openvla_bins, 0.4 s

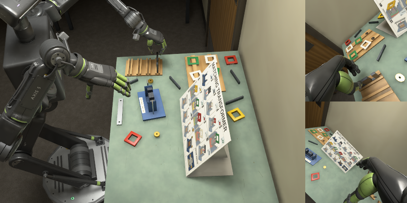R -139 -29 995, 6 64 77, 97 -21 10, 96, tips 15 -12 123, 21 106 124, 4 106 125, -13 107 122, -28 104 102. L 21 -257 1673, 6 64 77, -100 3 6, 21, tips 15 -29 124, 24 -65 125, 6 -64 126, -10 -40 66, -22 -39 60. Base. Camera 1234, -6 -64 -77

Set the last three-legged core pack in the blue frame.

128 128 128 128 128 128 255 128 128 128 128 128 128 128 128 128 128 128 128 128 128 128 129 134 135 128 128 128 55 128 128 128 128 128 128 128 128 128 128 128 128 128 128 128 128 128 128
